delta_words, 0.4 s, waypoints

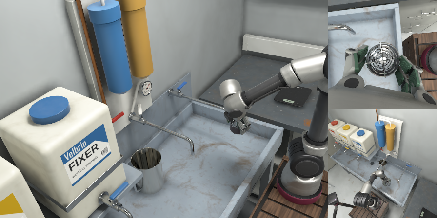R 251 902 1105, 21 93 31, 54 15 -83, 80. Camera 1975, -6 58 81, 100 10 0

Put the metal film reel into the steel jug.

R left 96 up 27 near 121 tipaway 3 cw 8 tipleft 1 close 9
